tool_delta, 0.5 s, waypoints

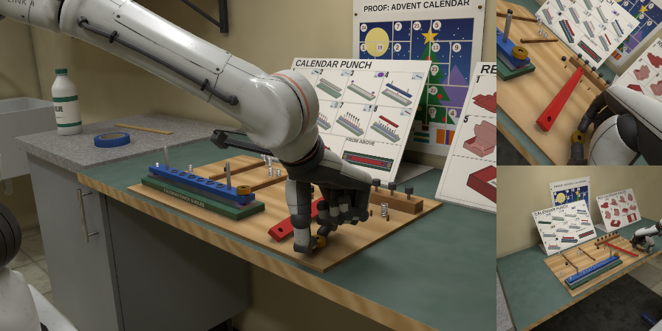R 100 358 741, 2 100 3, 59 -4 81, 8, tips 24 44 154, 25 85 156, 9 61 95, -14 58 85, -30 58 77. Base. Camera 1229, -1 28 96, 100 5 0

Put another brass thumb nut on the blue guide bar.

R532511416500500492492t501508497i501492497m500502495r499503495l500501496 B500500500
